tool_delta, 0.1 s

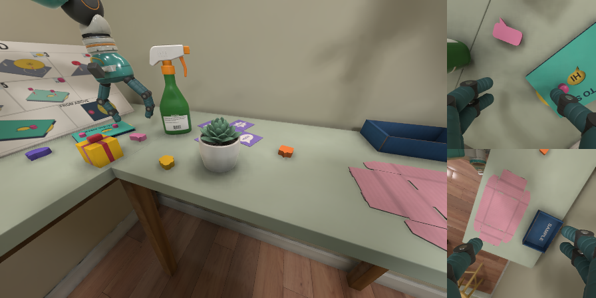R 348 -122 215, 0 100 0, -13 0 99, 100, tips 0 -59 146, 12 58 146, -12 58 147. L -260 138 417, 12 99 2, -98 12 -13, 72, tips 0 46 146, 12 -44 147, -12 -44 147. Base. Head -6 31. Camera 184, 0 52 85, 100 0 0

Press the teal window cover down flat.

R500500501500500500501t500500500i500500500m500500500 L500500501500500500501t500500500i500500500m500500500
